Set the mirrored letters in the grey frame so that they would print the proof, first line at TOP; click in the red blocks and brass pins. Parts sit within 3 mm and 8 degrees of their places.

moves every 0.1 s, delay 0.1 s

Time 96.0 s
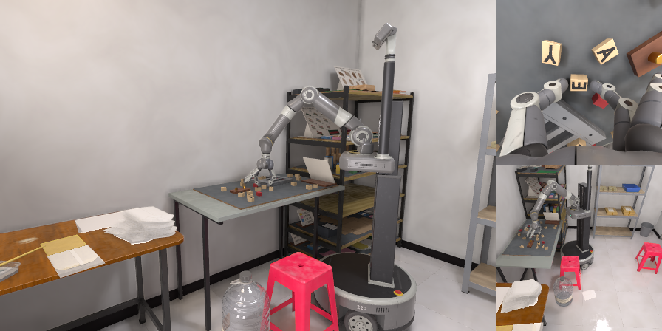C509 R524609731494600500400494501040t500467676i530624657m500530678r470625657e592467710

Rt500505500m500494500
hold
Rt500505500
Rt500505500m500496500
Rt500502500m500496499r500499501
Rt500503499i500497503m500494498r500494505
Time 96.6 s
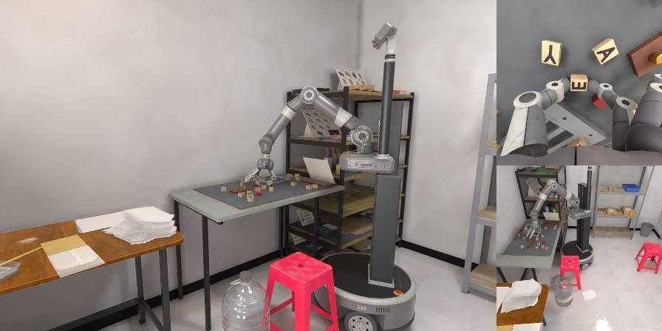C509 R524609731494600500400494501030t500472676i530624657m500525678r470625657e592467710

R500498500t500504499i500495505m500493498r500493506
R500494500i500494505r500492506e501497495
R501484505500502500500i500495504r500492506
R502472513500505500500i500497502m500495499r500492505
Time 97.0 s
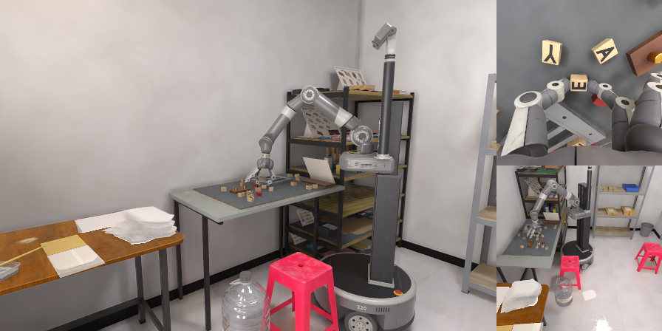C509 R524608731494600500400494501028t500472676i530619662m500524678r470618662e592466709

R504469530500511500500
R506475547500518500500i500502499r500496503
R507484557500522499500
R507491561500523500500
